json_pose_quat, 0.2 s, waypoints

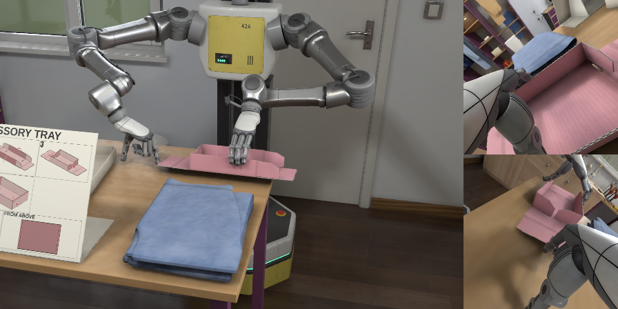R 622 -210 20, 0 -2 -100, 2 100 -2, 68, tips 9 -6 134, 16 108 135, 7 47 80, -11 44 72. L 600 110 46, 15 0 -99, -99 1 -15, 104, tips 6 36 117, 25 -137 117, 6 -136 118, -11 -137 114. Base. Camera 2023 365 716, -89 -18 -41, -20 98 1
{"right": {"position": [0.622, -0.210, 0.020], "rotation": [0.000, 0.010, 1.000, -0.012], "gripper": 0.068, "thumb": [0.009, -0.006, 0.134], "index": [0.016, 0.108, 0.135], "middle": [0.007, 0.047, 0.080], "ring": [-0.011, 0.044, 0.072]}, "left": {"position": [0.600, 0.110, 0.046], "rotation": [0.053, -0.701, 0.709, -0.051], "gripper": 0.104, "thumb": [0.006, 0.036, 0.117], "index": [0.025, -0.137, 0.117], "middle": [0.006, -0.136, 0.118], "ring": [-0.011, -0.137, 0.114]}, "base": [0.000, 0.000, 0.000]}

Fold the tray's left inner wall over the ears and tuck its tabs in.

{"right": {"position": [0.622, -0.198, 0.020], "rotation": [-0.001, 0.010, 1.000, -0.008], "index": [0.017, 0.109, 0.135], "middle": [0.006, 0.047, 0.080], "ring": [-0.011, 0.043, 0.071]}, "left": {"position": [0.601, 0.110, 0.044], "rotation": [0.057, -0.700, 0.710, -0.054], "thumb": [0.005, 0.031, 0.120], "index": [0.025, -0.136, 0.117]}}
